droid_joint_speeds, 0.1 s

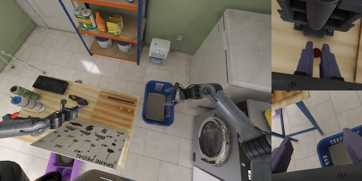R joints 51 40 -72 75 -57 12 -149, 498 -137 94, -3 65 -76, 99 -8 -11, 94. L joints 50 87 -124 113 17 -25 -96, 288 454 44, 53 0 -85, 0 -100 0, 17. Torso joints 537. Base. Camera 214 13 844, 35 8 -93, 23 -97 0

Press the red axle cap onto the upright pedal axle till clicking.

[0.00, 0.00, 0.00, 0.00, 0.00, 0.00, 0.00, 0.00, 0.22, 0.66, 0.40, 0.59, -0.71, -0.03, -0.01, 0.91, -0.001, 0.000, 0.000, 0.00]
